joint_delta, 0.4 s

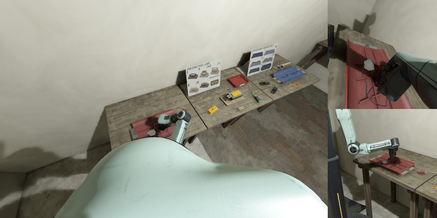R joints 39 2 100 44 -101 -85, 457 -119 90, 7 8 -99, 58 81 11, 0, tips 22 46 128, 25 63 131, 8 54 76, -14 51 68. Torso joints 822. Camera 97 -21 929, 52 -16 -84, -30 -96 0

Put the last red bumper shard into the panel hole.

R388536428497432378501t501510495i502491495m500500500r500500500
